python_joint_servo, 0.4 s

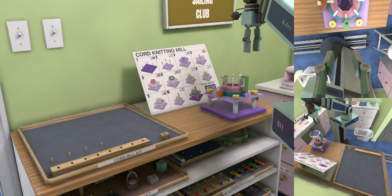R joints 84 114 27 27 0 -114 -23, 100 -467 283, 0 0 -100, -87 -49 0, 36. Torso joints 614. Base. Camera 471 619 421, 3 -96 -28, -100 -2 -5
arm.servo_j([1.463, 1.984, 0.027, 0.027, -0.004, -1.988, -0.410])
arm.gripper.move(0.036)
torso.move(0.614)
base.move(0.000, 0.000, 0.000)

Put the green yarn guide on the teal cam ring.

finish()
